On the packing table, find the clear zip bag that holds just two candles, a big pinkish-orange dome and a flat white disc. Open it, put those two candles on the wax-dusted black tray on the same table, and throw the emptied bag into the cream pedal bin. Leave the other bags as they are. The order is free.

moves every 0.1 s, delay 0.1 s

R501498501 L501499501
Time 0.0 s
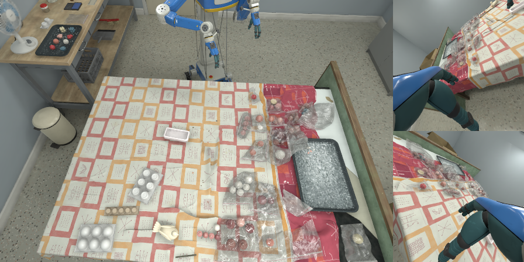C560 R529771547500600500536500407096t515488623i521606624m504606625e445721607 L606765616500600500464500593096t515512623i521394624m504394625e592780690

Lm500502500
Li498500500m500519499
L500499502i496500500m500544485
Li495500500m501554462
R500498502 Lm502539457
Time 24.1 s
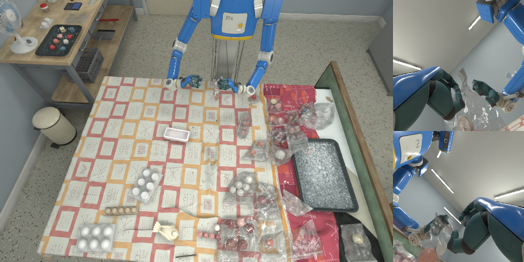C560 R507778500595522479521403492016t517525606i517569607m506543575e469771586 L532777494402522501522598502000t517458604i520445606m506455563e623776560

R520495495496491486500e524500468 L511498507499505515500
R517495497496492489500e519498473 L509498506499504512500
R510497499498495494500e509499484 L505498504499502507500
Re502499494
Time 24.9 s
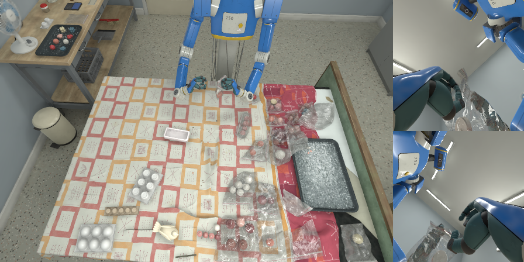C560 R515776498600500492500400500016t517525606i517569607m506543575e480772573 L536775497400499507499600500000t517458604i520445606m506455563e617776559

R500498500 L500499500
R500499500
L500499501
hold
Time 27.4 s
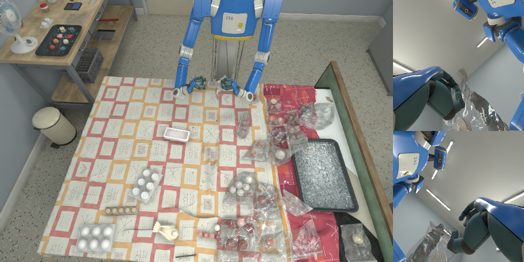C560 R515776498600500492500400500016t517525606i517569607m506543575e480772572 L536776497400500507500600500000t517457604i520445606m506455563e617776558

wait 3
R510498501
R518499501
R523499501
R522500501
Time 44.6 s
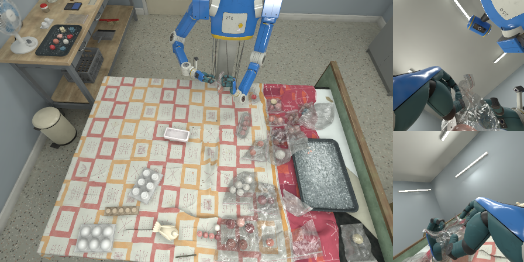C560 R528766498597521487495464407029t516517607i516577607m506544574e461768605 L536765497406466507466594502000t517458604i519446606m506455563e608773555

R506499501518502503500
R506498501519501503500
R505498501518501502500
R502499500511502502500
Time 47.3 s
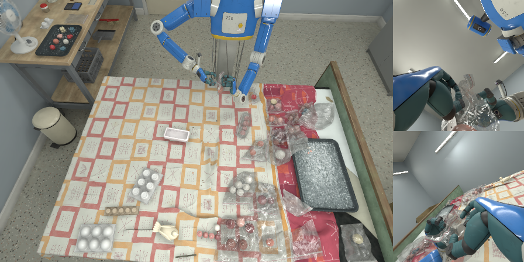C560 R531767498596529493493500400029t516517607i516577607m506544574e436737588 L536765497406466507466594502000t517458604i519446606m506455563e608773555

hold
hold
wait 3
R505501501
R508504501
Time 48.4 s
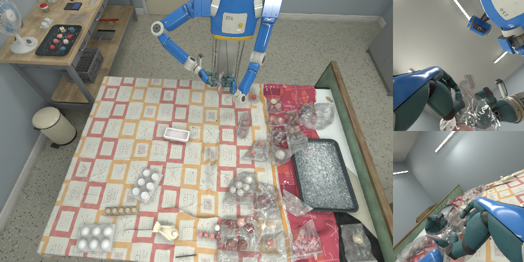C560 R535769497596529493493500400029t516517607i516577607m506544574e437736583 L536765497406466507466594502000t517458604i519446606m506455563e608773555

R510501501
R510500501
R510500501
R510501501
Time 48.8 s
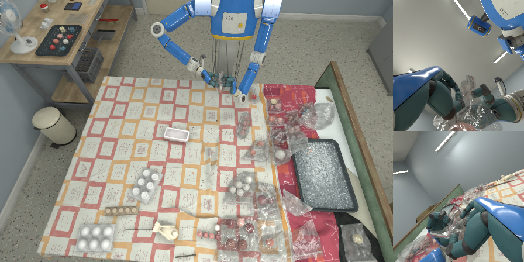C560 R538770497596528493493500400029t516517607i516577607m506544574e437735579 L536765497406466507466594502000t517458604i519446606m506455563e608773555

R511501501
R510501501
R507500501i499501501
hold
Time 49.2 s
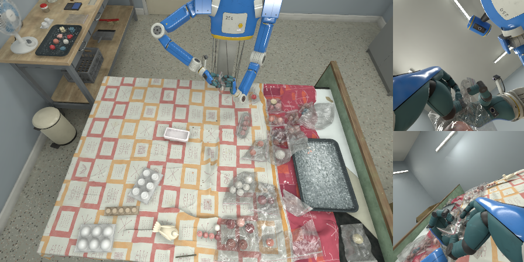C560 R541771497596529493493500400028t516517607i516576607m506544574e438733575 L536765497406466507466594502000t517458604i519446606m506455563e608773555

Rm500499500
hold
hold
R495496501t501502499i500500501
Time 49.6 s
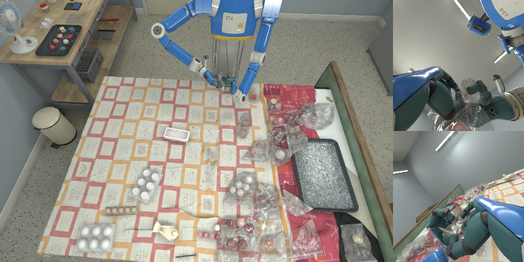C560 R542771497596529493492500400028t516517607i516576607m506543574e438733574 L536765497406466507466594502000t517458604i519446606m506455563e608773555

R488494501t501504499i500497500m500500499
R485493502t501506499i501495499m500500497
R486493502500500499500t500499500i500499500m500501500
R490493501500499498500t500498500
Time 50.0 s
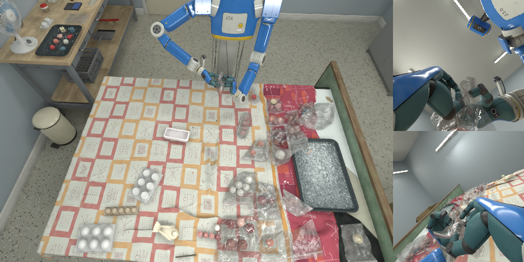C560 R538770497596529493493500400023t516521606i516574607m506543573e437734579 L536765497406466507466594502000t517458604i519446606m506455563e608773555

R491495499501498497500m500500502
R493496497501497494500i500501500
R495497496500496492500
R498497496499496492500
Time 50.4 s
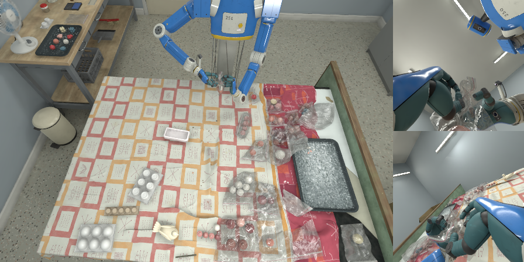C560 R533768497597524496496501400026t516519606i516575608m506543574e441746590 L536765497406466507466594502000t517458604i519446606m506455563e608773555

R501497497499496493500
R504497498500497495500
R507498499500498496500
R509499500
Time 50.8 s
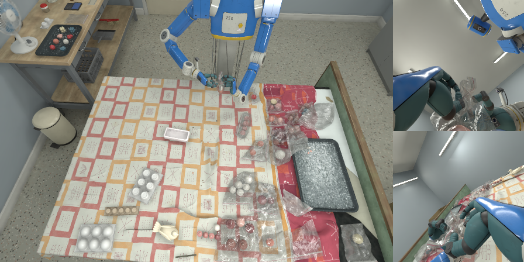C560 R533767495599514501501500400026t516519606i516575608m506543574e449757593 L536765497406466507466594502000t517458604i519446606m506455563e608773555

R510499501
R510499501
R510500501
R510499501
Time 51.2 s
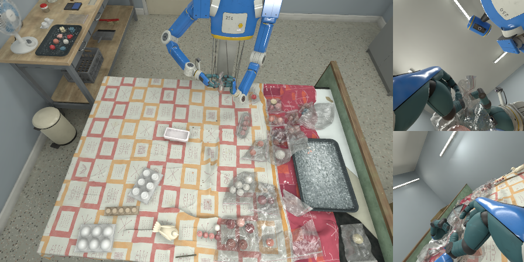C560 R536767495599512502502500400026t516519606i516575608m506543574e451759592 L536764497406466507466594502000t517458604i519446606m506455563e608773555

R510499502
R508499502
hold
hold
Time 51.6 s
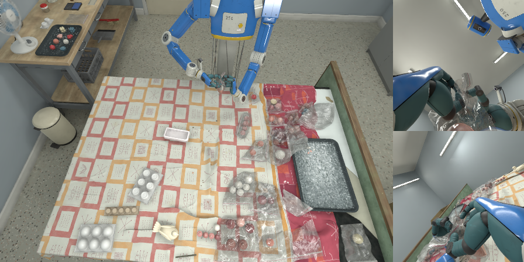C560 R539768495599512502502500400026t516519606i516576608m506543574e452759591 L536765497406466507466594502000t517458604i519446606m506455563e608773555

hold
hold
hold
Rt501499501
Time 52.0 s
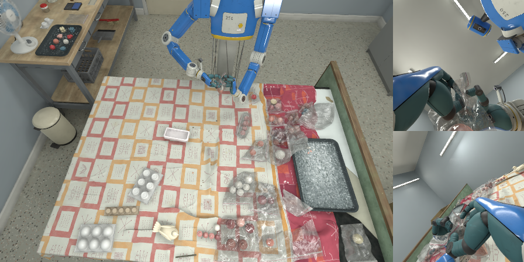C560 R539768495599512502502500400026t516519606i516575608m506543574e452759591 L536765497406466507466594502000t517458604i519446606m506455563e608773555

R497498501t501504500i501495500
R486496500
R476496500t500504500 L500499501500500499500
R472496500500500501500t500502500i500498500 L500500502501500499500
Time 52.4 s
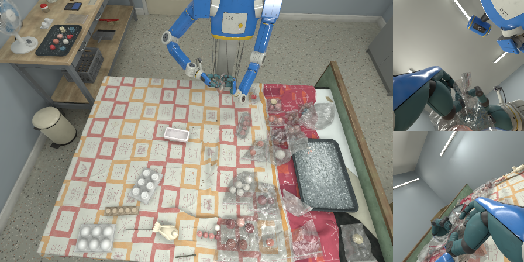C560 R537767495599512502502500400022t517521606i517572608m506543574e451759592 L536765497406466507466594502000t517458604i519446606m506455563e608773555

R472496500500500504500t499500500 L499502503502501497500
R471496500499500507500t500504499i501493498m500500499 L497505504504501495500
R470498500499500511500t500501500i500499500m500501500e479475501 L496509505505501492500e503505512
R469499501499500515500i500501500m500500501 L493513506507501490500e503507515
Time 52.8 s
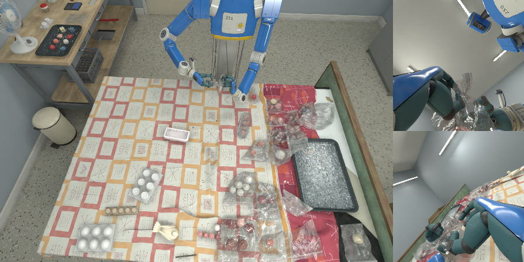C560 R524766495598518502502500400017t516524606i517569607m506543574e447755596 L535766497405470507470595506000t517458604i519446606m506455563e609774557

R469499501499500517500m500500501 L491515506508501488500e506507515
R468500501499500519500 L490517507509502486500e510506514
R470501501499500519500 L491517507510502486500e511505513
R473502501499500518500 L490518507510501488500t503487492i503513493e509504512
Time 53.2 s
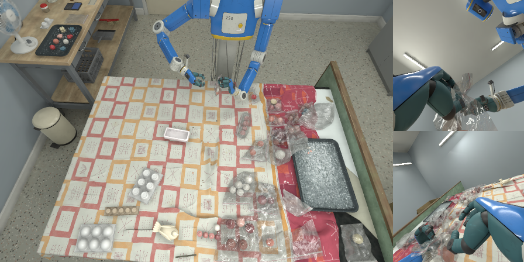C560 R508768495590543502502500400017t517524606i517569607m506544575e435737596 L530775500401489507490598518000t517458604i519446606m506455563e613778564

R477504500500500517500 L489518507511500489500t502491495i502509495m500499499
R480506499499499517500 L488519507512500490500t502494497i501506497
R483508499499499516500 L489520507513499492500t502492496i502508496
R486510499499499515500 L488521507513499493500t502493497i501507497
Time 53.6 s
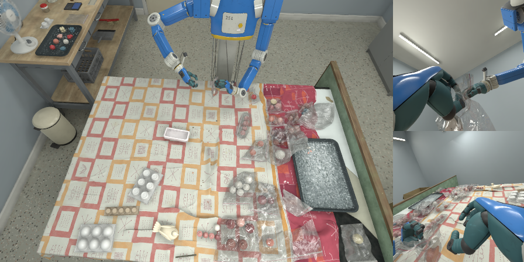C560 R498772495577564502503500400017t517524606i517570607m506544575e431725594 L525784503400504507506594534000t517458605i519445607m506454562e615779570

R488510498499499514500 L487521507513499494500m500500501
R488511498499499514500 L487521507514498494500t501493496
R488511498499499515500 L488520506514498494500
R489511498499498515500 L488520506513498494500t502490495i501509495
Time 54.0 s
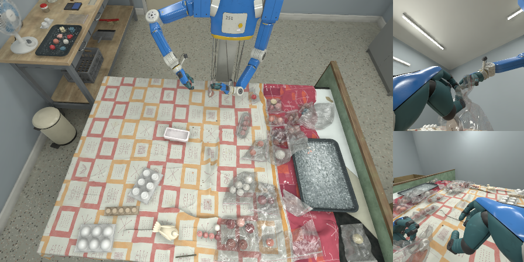C560 R492777494564577502504500400017t517524606i517570607m506544575e430721592 L520792505401511507513586550000t518458605i520445607m506454562e614780573

R490511498499498514500 L488520505513498494500t501491495e499500504
R490512498499499514500 L488519503514498495500t501492496i500507496
R492511499499499513500 L490516499514498496500i500508495
R494511499499499512500 L491513495515498497500t502490494i501510494
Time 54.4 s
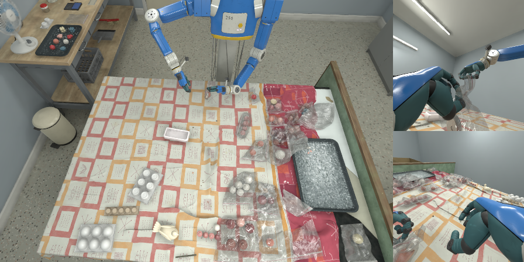C560 R486783493545589503506500400017t517524606i517570607m506544575e430719589 L514802507402518507518571568000t518458605i520445607m506454563e612780576

R495511499499499511500 L492510491515498498500t502488493i502512493e497499492
R496512498499499510500 L492508489515498499500t502491495i502509495m500500499e497498489
R497512498499499510500 L493508487514497500500t501493496i501507496e497497487
R497512498499499510500 L493507486514497500500e496496486
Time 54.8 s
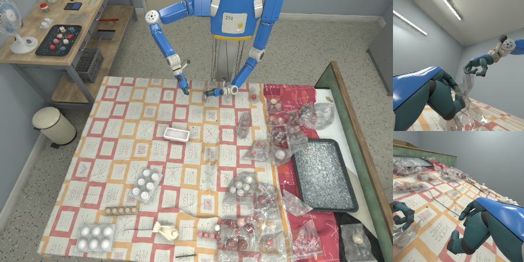C560 R483789492531595503508500400017t517524606i517570607m506544575e431722587 L510807503402519509518554582000t518458605i522445607m506454562e610780572

R498512499499499509500 L494507486515497500500m500501500e496496486
R498511499499499509500 L495506487515497500500e496496488
R498509500499499509500 L496506487514496500500m500500501e497496488
R499507500499499509500 L498506487514497500500e498496489
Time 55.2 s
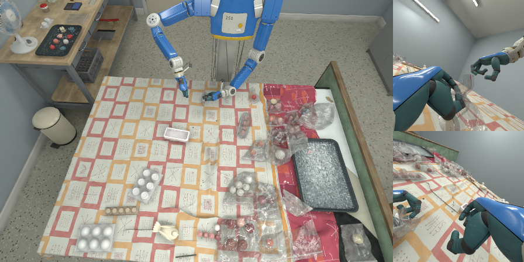C560 R481795491517598502509501400017t517524606i517570607m506544575e432725585 L507811497402518508514535593000t517458605i519445607m506455562e609778567

R501505501499499508500 L500506488515497500500
R502504501499500507500 L501506488515497499500
R502503501499500507500 L502506488515497499500
R502502501499500507500 L503505488515497499500e500497492
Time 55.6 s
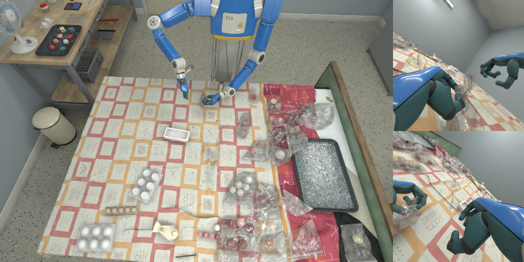C560 R480797491508600501510501400017t517524606i517570607m506544575e433727584 L506814492402517508511516598000t518458605i519445607m506455563e609777564

R502501501499500506500 L503504491512498499500e499497494
R502500501 L502501496506498499500e499498496
Le500499498
L500498501500500500500
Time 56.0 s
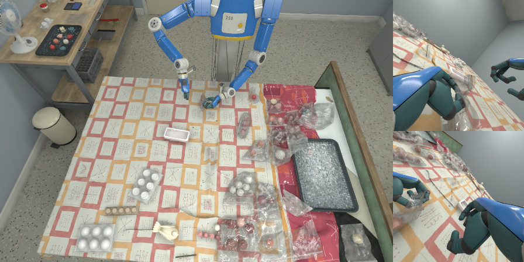C560 R480799491500600501510501400017t517524606i517570607m506544575e434729583 L507816488402517507507500600000t518458605i519445607m506455563e609776561

hold
hold
hold
hold
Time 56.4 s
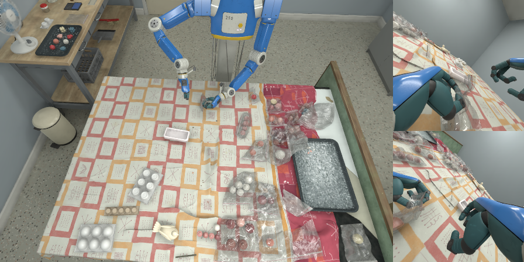C560 R480799491500600501510501400017t517524606i517570607m506544575e434729583 L507816488402517508508500600000t518458605i519445607m506455563e609776561

hold
hold
hold
hold
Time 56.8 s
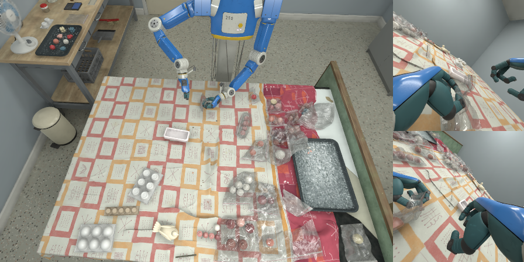C560 R480799491500600501510501400017t517524606i517570607m506544575e434729583 L507816488402517508508500600000t518458605i519445607m506455563e609776561

hold
hold
hold
hold
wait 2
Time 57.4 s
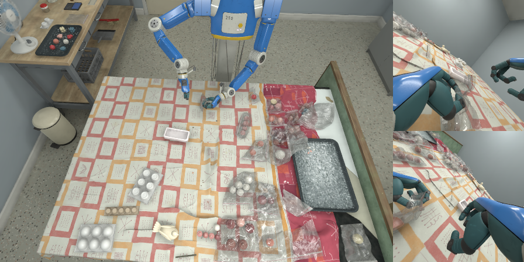C560 R480799491500600501510501400017t517524606i517570607m506544575e434729583 L507816488402517508508500600000t518458605i519445607m506455563e609776561

hold
hold
R502499500 L506501499500500499500
R504500499 L511503497500500498500
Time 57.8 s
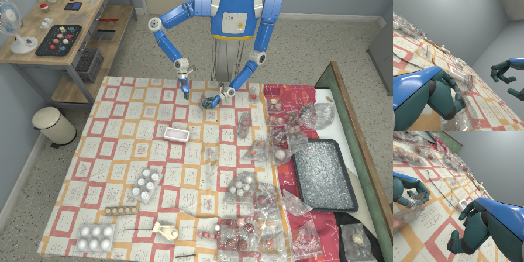C560 R480799491500600501510501400017t517524606i517570607m506544575e434729583 L507816488402518508508500600000t518458605i519445607m506455563e610776561

R504500499 L513504496500500497500
R504500499499500500500 L512503496500500497500e505501499
R505500499 L512504496500500497500
R505500499 L512504497500500497500
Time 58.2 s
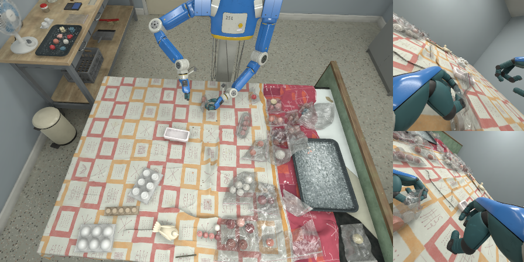C560 R482800490500600500510500400017t517524606i517570607m506544575e435731582 L512819485403522508508499600000t518458605i519445607m506455563e613776560

R506500499 L512504496499500496500
R507501498 L512505496499500495500
R509502498 L511506496500500495500
R510502499 L511506496500500494500e506498496
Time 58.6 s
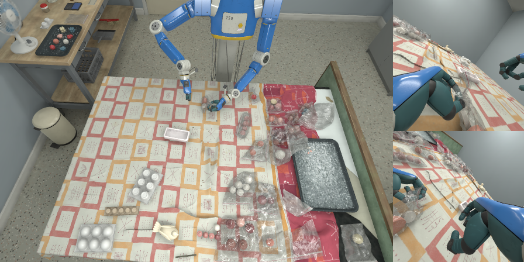C560 R484800489500600500510500400017t517524606i517570607m506544575e436733581 L517822483404528507508500600000t518458605i519445607m506455563e616775558

R510502499 L511506496500500494500
R510501499 L510506497499500494500
R511502499 L509506497499500493500
R511502499 L510506496500500493500
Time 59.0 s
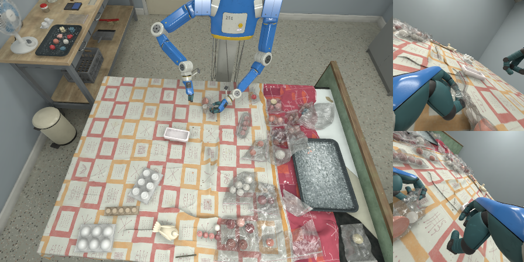C560 R488802488500600500510500400017t517524606i517570607m506544575e438736579 L521825481408537507508500600000t518458605i519445607m506455563e619774556

R510503498 L510505496500500494500
R511503498 L509505497499500494500
R511503499 L508505497499500493500
R511504499 L508506497500500493500
